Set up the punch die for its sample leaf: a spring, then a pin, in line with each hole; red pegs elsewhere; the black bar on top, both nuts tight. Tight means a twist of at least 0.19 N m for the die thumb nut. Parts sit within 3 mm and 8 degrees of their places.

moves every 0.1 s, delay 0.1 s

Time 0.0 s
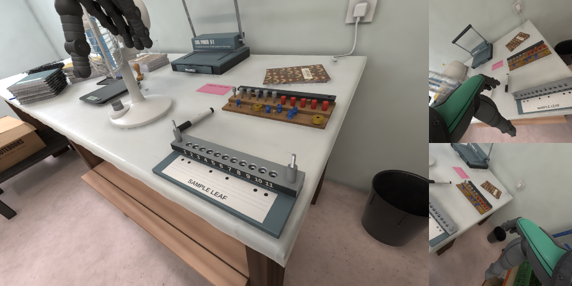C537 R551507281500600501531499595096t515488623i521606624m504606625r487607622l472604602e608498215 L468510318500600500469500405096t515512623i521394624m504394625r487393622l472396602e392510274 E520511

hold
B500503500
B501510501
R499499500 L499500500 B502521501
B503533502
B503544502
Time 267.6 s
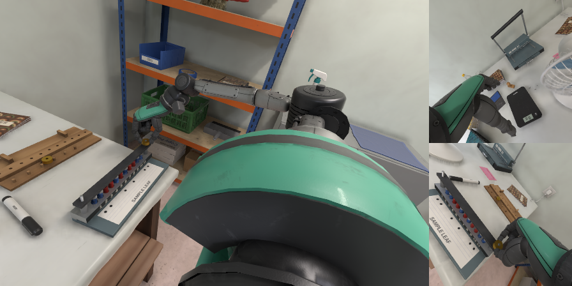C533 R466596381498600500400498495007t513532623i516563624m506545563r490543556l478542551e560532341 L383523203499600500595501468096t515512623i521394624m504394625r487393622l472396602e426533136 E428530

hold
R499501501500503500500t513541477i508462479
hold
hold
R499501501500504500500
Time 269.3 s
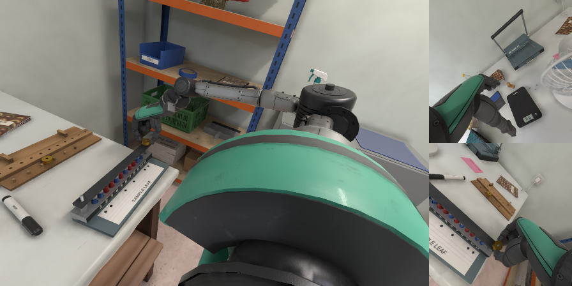C533 R466595381498600500401498513012t512528624i516565625m506545563r490543556l478542551e563531339 L383522203500600500595500468096t515512623i521394624m504394625r487393622l472396602e426532135 E428530

R500496500t501498500i500504500
R500493500t501498500
R499487499i500501500
R494480498t501497500m500499505r500498504l500499504
R480478494500499502500t501498501i499500501m500498507l500499503
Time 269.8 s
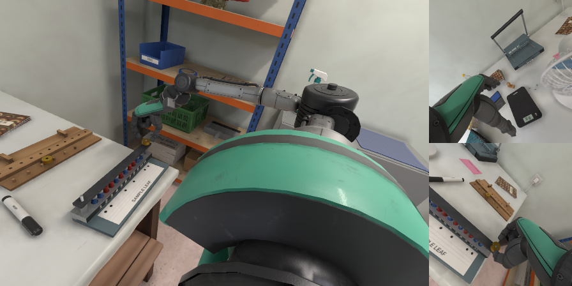C533 R465591381498600500401498513016t514525623i516568624m506544564r490542557l478541552e563530339 L383522203500600500595500468096t515512623i521394624m504394625r487393622l472396602e426532135 E428530

R465481489501499503500i499501501m500499507r500498507l501498506
R454488486501499503500m500500506l500499503
R450495485500499503500t501500500i500501500m500501504r500500504l500500503
R449500484500499503500m500500502r500500502l500500502
R449503484501500503500m500500502r500500502
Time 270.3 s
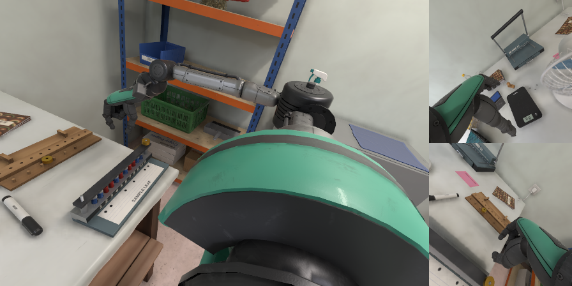C533 R444585374493600500401493511018t515524624i515570625m506543573r490541564l478540558e551534345 L383522203500600500595500468096t515512623i521394624m504394625r487393622l472396602e426532135 E428530

R449504484501500503500r500500502l501500501
R449506484501499504500l501500501
R450510484501499504500
R451515485501499504500
R455521486501500503500
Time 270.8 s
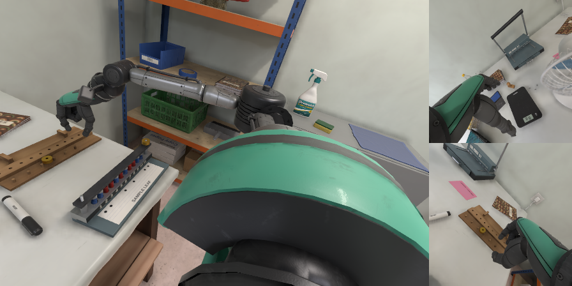C533 R418589366488599501401488510018t515524624i515570625m507543574r490541566l479539559e531543350 L383522203499600500595501468096t515512623i521394624m504394625r487393622l472396602e426532135 E428530

R459527487501499503500e464512500
R469533490501499503500e473512498
R479535494501500504500e481511498
R491531497e491511498
R497522499
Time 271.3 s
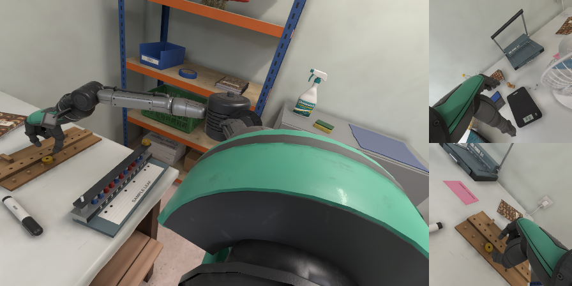C533 R404605362483599501402483510018t515524624i515570625m507543574r490541566l479539559e519549349 L383523203500600500595500468096t515512623i521394624m504394625r487393622l472396602e426533135 E428530

R500512501
R501506500
R501502500
R501500500500499500500
hold
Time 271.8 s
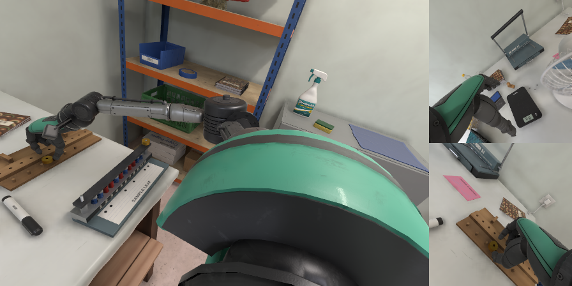C533 R404608362483599502402483509018t515524624i515570625m507543574r490541566l479539559e518550349 L383522203500600500595500468096t515512623i521394624m504394625r487393622l472396602e426532135 E428530

hold
hold
R500501499
R501503500
R502505500
R503505500
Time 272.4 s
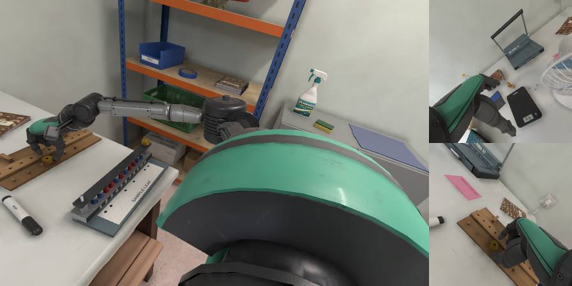C533 R404609362483599502402483509018t515524624i515570625m507543574r490541566l479539559e519551349 L383522203500600500595500468096t515512623i521394624m504394625r487393622l472396602e426532135 E428530

R504503499
R505501498
R505500497
R505500496
R505500496
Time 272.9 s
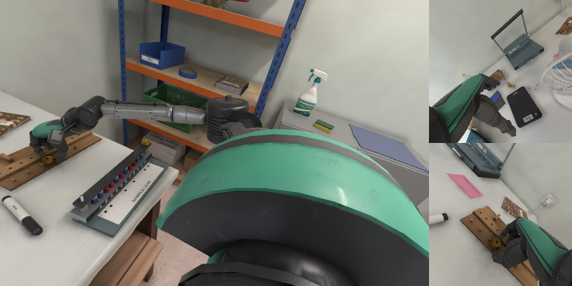C533 R406610361483599502402483509018t515524624i515570625m507543574r490541566l479539559e521550349 L383522203500600500595500468096t515512623i521394624m504394625r487393622l472396602e426532135 E428530

R505501496500500499500
R502501498500500496500
R500501499499500492500
R498501500499500491500
R498501500499500492500
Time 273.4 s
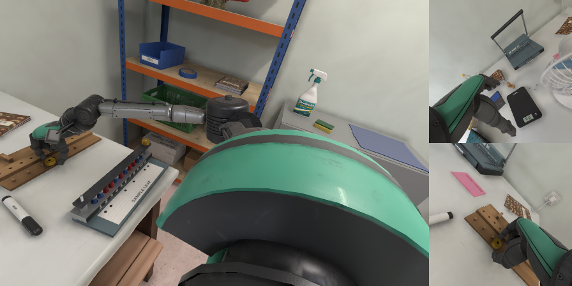C533 R407611360491600501401491509018t515524624i515570625m507543574r490541566l479539559e518550349 L383522203500600500595500468096t515512623i521394624m504394625r487393622l472396602e426532135 E428530

R499501500500500494500
R500501500500500495500
hold
hold
hold
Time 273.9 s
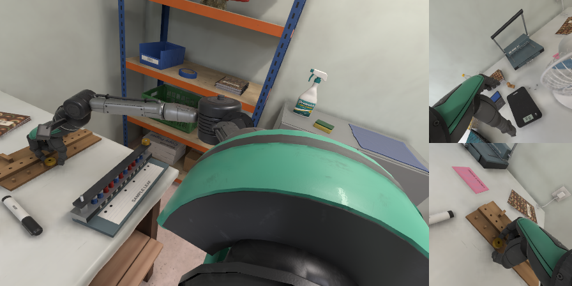C533 R407612360498600500400498509018t515524624i515570625m507543574r490541566l479539559e515551349 L383522203500600500595500468096t515512623i521394624m504394625r487393622l472396602e426532135 E428530

R500500499500500502500t500503500i500496500
R501500498500500504500t500504500i500495500
R501500498500500504500t500504500i500495500
Rt500504500i500494500
Rt500504500i500494500
R500499500t500501500i500499500
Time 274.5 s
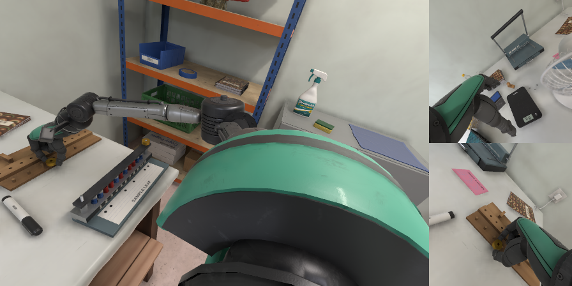C533 R407612359494600500401494509011t515528624i515564626m507543574r490541566l479539559e517551349 L383522203500600500595500468096t515512623i521394624m504394625r487393622l472396602e426532135 E428530

R501491500500497500500t501504499i501494498m500500499r500500499
R501482499500493500500t501510497i502489496m500500497r500500497l500500498
R502475498500487500500t501514496i502486495
R504474496500483500500t501514496m500500497r500500497l501500497
R507474494500481500500t501515496m500500497r500500497
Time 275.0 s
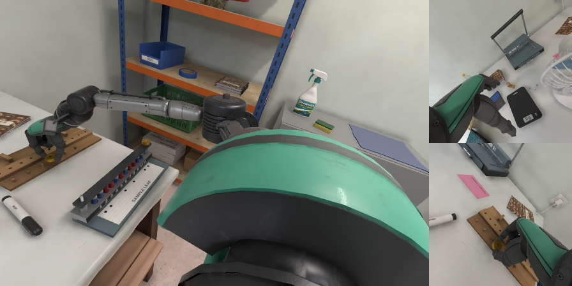C533 R408605359494600500400494497009t515529624i515562625m507543572r490540563l479540557e518549349 L383522203500600500595500468096t515512623i521394624m504394625r487393622l472396602e426532135 E428530

R510476491499480500500m500500497l501501498
R512479489499480500500m500500497r500500497l500500498
R514482487499480500500
R516485486500480500500m500500497r500501497l500500498
R517487485500480500500
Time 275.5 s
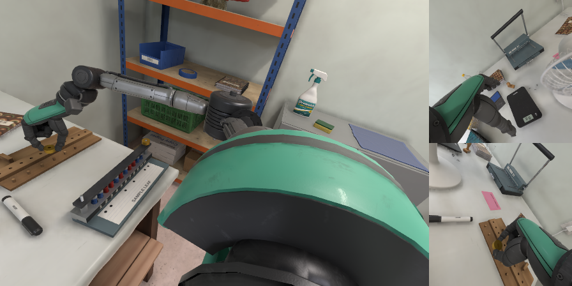C533 R413594353494600498407494464009t515529624i515562625m507543568r490540560l479540554e520547350 L383522203500600500595500468096t515512623i521394624m504394625r487393622l472396602e426532135 E428530

R518488484499480500500t502514496m500500497r500501498l500501498
R519489484499480499500
R519491484499480499500m500501498r500501498e503493501
R518492483500480500500e502494501
R519493483500480500500m500501499r499501499l500501499
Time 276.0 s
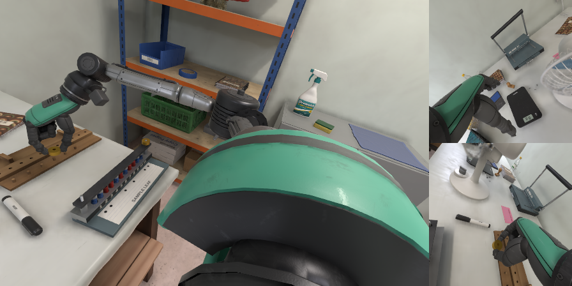C533 R423589345495600496425494434009t515529624i515562625m507544564r490542557l478541552e523545350 L383522203500600500595500468096t515512623i521394624m504394625r487393622l472396602e426532135 E428530

R520494483499481499500
R520495483499481499500
R519496482499480499500
R519497482500480500500
R519497482500480500500
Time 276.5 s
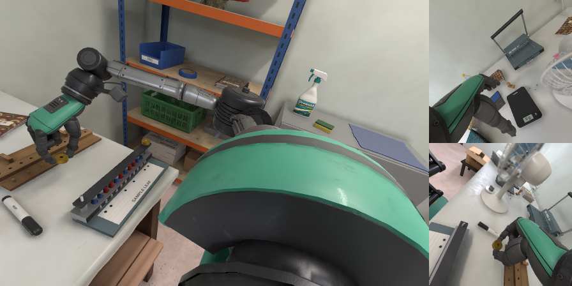C533 R432587336497600495452494413009t515529624i515562625m507545563r490542556l478542551e525545350 L383522203500600500595500468096t515512623i521394624m504394625r487393622l472396602e426532135 E428530

R520497483499480500500
R520497483499480499500
R520498483499480499500
R519499482500481499500
R519500482500481500500
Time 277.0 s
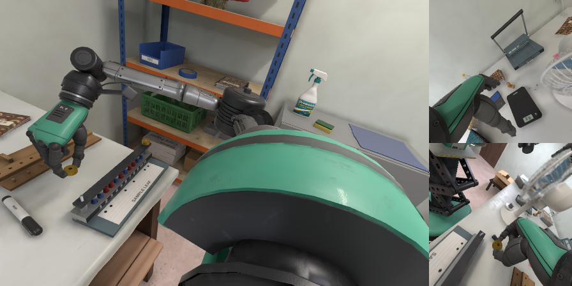C533 R442586328499600494485494401009t515529624i515562625m507545563r490542556l478542551e525545350 L383522203500600500595500468096t515512623i521394624m504394625r487393622l472396602e426532135 E428530

R519501483500481500500
R515506487499485499500
R508511492499490499500
R503510497
R501506499500498500500
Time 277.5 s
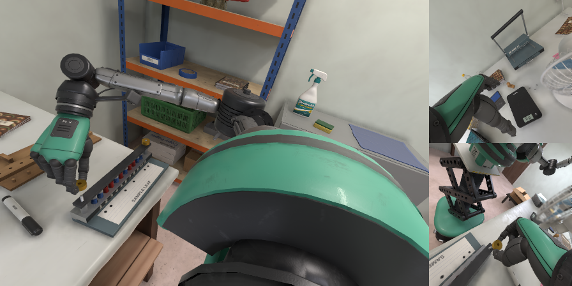C533 R449589321500600494509494401009t515529624i515562625m507545563r490542556l478542551e525546350 L383522203500600500595500468096t515512623i521394624m504394625r487393622l472396602e426532135 E428530

hold
hold
hold
Rt503515496i502488497r500501500
hold
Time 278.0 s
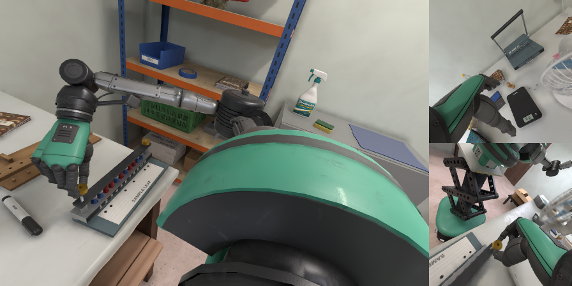C533 R449590321501600494510494401009t515529624i515562625m507545563r490543556l478542551e525546350 L383522203500600500595500468096t515512623i521394624m504394625r487393622l472396602e426532135 E428530

hold
hold
Rt501513496i502486495
hold
R499501500
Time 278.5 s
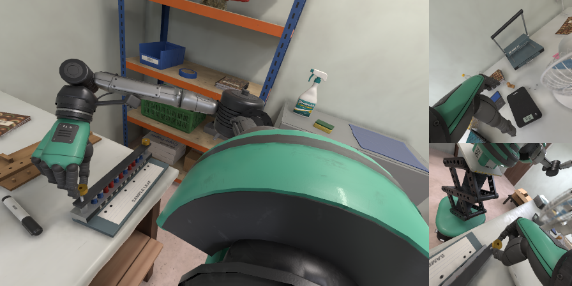C533 R449590321501600494510494401009t516530624i515563625m507545563r490543556l478542551e525546350 L383522203500600500595500468096t515512623i521394624m504394625r487393622l472396602e426532135 E428530

R499502500
R499504500
R500504500
R500504500
R500504500
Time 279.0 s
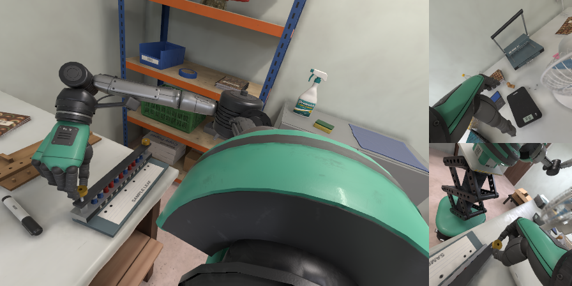C533 R449591321501600494510494401009t516530624i515563625m507545563r490543556l478542551e525546350 L383522203500600500595500468096t515512623i521394624m504394625r487393622l472396602e426532135 E428530

R500504500
R500504500
R500505500
R500505500
R501505500
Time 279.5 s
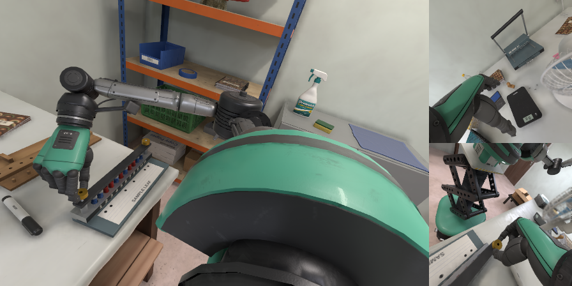C533 R449594321500600494510494401009t516530624i515563625m507545563r490543556l478542551e525547350 L383522203500600500595500468096t515512623i521394624m504394625r487393622l472396602e426532135 E428530

R501504500
R500503500
R500501500
hold
hold
R500499505503500500500t501510497i502489497
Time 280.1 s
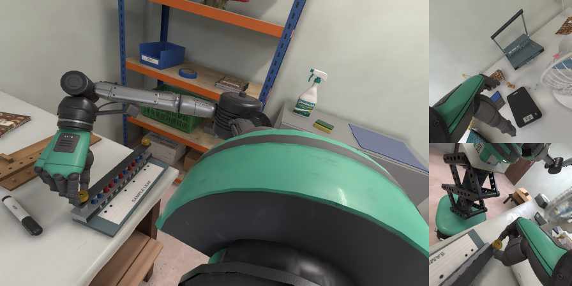C533 R449595321500600494510494401009t516530624i515563625m507545563r490543556l478542551e525547350 L383522203500600500595500468096t515512623i521394624m504394625r487393622l472396602e426533135 E428530

R499498510505500500500t500504499i500496499
R491498512t500499501i500499500
R483499510t500496501i501496499e484501499
R484501498i501493499
R491500485
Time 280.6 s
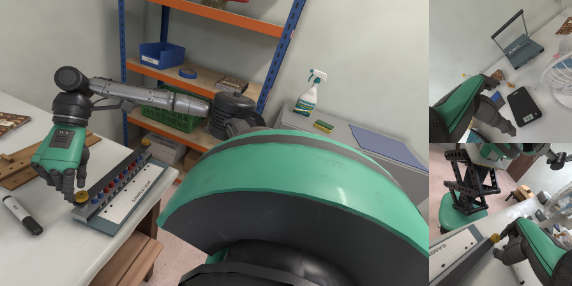C533 R444595324501600498510498401010t516530624i515566626m507545563r490543556l478542551e520548350 L383523203500600500595501468096t515512623i521394624m504394625r487393622l472396602e426533135 E428530

R501500478t500499500i500499500m500500502r500499502l500499501
R508498481m500499505r500500504l501497503
R515499492m500499504r500499504l500499504
R519500500m499499507l501499503
R523500501t503501500r500500502
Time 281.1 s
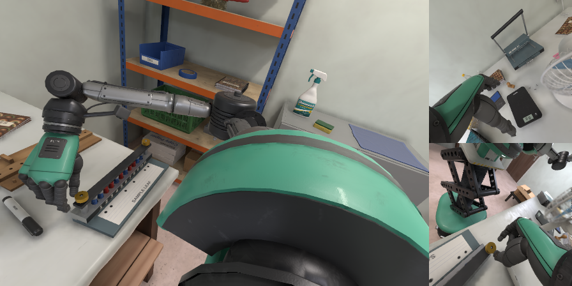C533 R447595318500600498510498401012t508527624i515565626m507543568r490542560l478540555e524547350 L383523203500600500595500468096t515512623i521394624m504394625r487393622l472396602e426533135 E428530

R526500499t508502501r500500502l501500502
R522500507t513507501r500500502l500500502
R513500516t515514499r500500502
R500499521t506509499m500500501l500500502
R491500518t499501500m500500502r500499501
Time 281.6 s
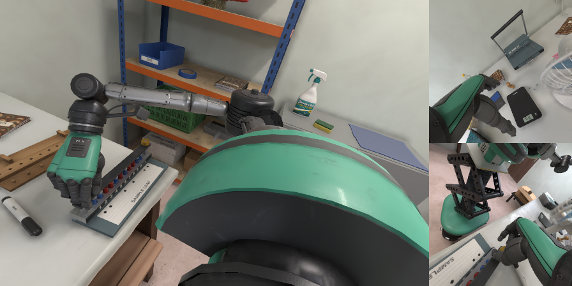C533 R454595323500600498510498401009t519530624i515565626m506543572r490542563l478539557e530544350 L383523203499600500595501468096t515512623i521394624m504394625r487393622l472396602e426533135 E428530

R485500508t496498500r500499501l501500502
R481500500m500501501r500499501
R477499499r500499501
R472499500r500499501
R477500493r500499501
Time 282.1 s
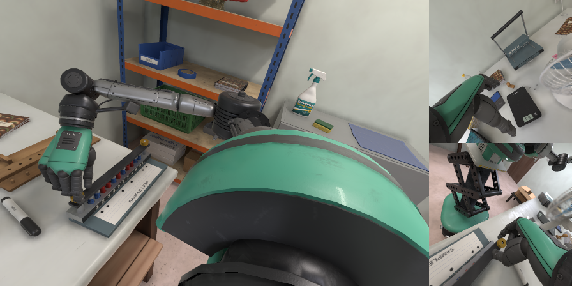C533 R446595325501600498511498401016t515528624i516574627m506544574r490541565l479539559e521548350 L383522203499600500595501468096t515512623i521394624m504394625r487393622l472396602e425533136 E428530

R487501484i499489497
R500500480i500491498
R509499483i500499500
R516499492
R520500499
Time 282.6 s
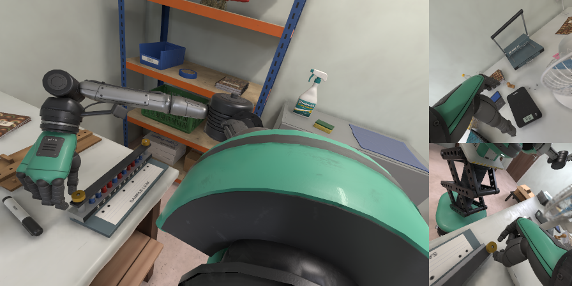C533 R445595318500600498510498401016t509523625i515564625m506544574r490540566l479539559e522548350 L383523203500600500595500468096t515512623i521394624m504394625r487393622l472396602e426533135 E428530

R524500500t507506500i500501500
R526500498t511510500
R521500504t512515499
R510499515t506512498
R499500521t500501499
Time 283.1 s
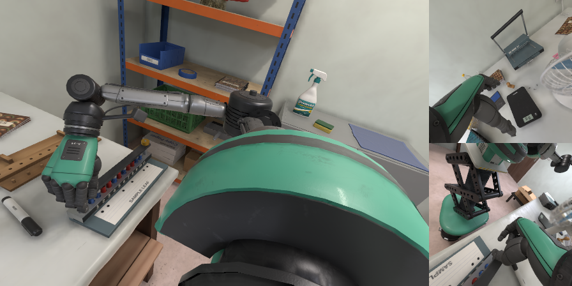C533 R454595321500600498510498401008t518531624i515565625m506544574r490540566l479539559e530545350 L383523203499600500595501468096t515512623i521394624m504394625r487393622l472396602e425533136 E428530

R492501519t497497500
R486500508
R481499500e482505500
R478499498e478504500
R476500500
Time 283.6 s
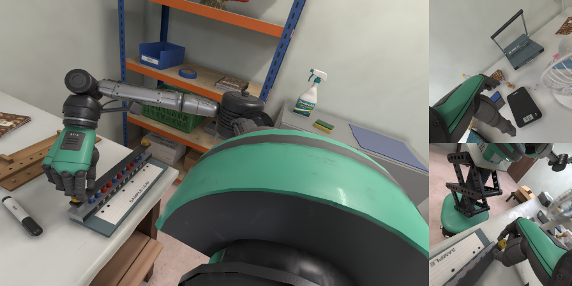C533 R448595324501600498511498401013t516529624i516571626m506544574r490540566l479539559e523547350 L383522203499600500595501468096t515512623i521394624m504394625r487393622l472396602e425533135 E428530

R479501494
R489501485i499490498
R501500480i500492498
R509499482i500498500
R515499492i500501500
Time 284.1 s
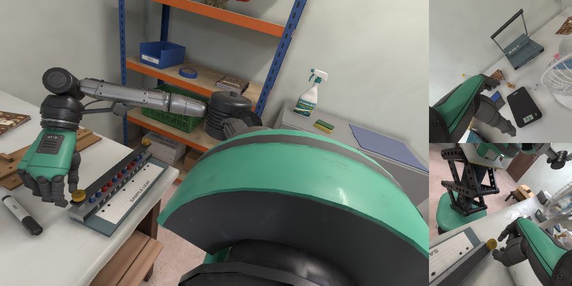C533 R444595318500600498510498401013t513525625i515564625m506544574r490540566l479539559e521548350 L383522203500600500595500468096t515512623i521394624m504394625r487393622l472396602e426532135 E428530

R520500499i500501501
R525500500t507507500i500501500
R527500498t511510500
R520500504t511515499
R509499516
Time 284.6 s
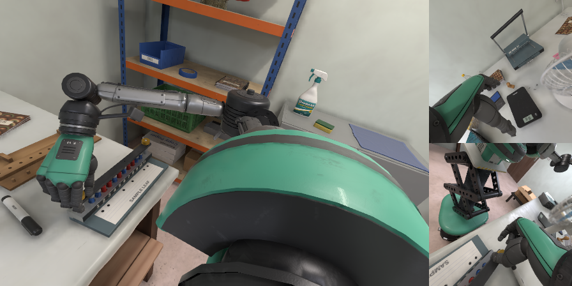C533 R454595318500600498510498401011t517529625i515565625m506544574r490540566l479539559e530544350 L383522203500600500595500468096t515512623i521394624m504394625r487393622l472396602e426532135 E428530

R499500522t499501499
R492500519t498497500
R486500508t497497500
R481499499
R478500498
